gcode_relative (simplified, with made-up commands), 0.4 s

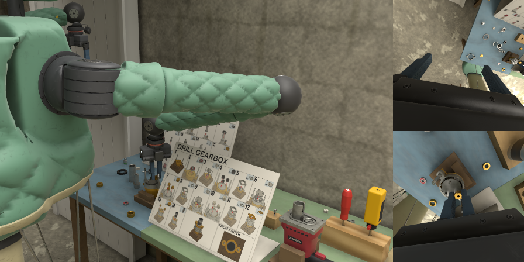R 529 -39 112, 0 0 -100, 85 -53 0, 15. L 625 476 479, 0 0 -100, -3 -100 0, 110. Base. Camera -545 -955 762, 78 53 -32, 57 -82 1

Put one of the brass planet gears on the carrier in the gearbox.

T1 G91 G1 X0.0 Y-0.1 Z-10.4 A0.0 B0.0 C0.0 S0.0
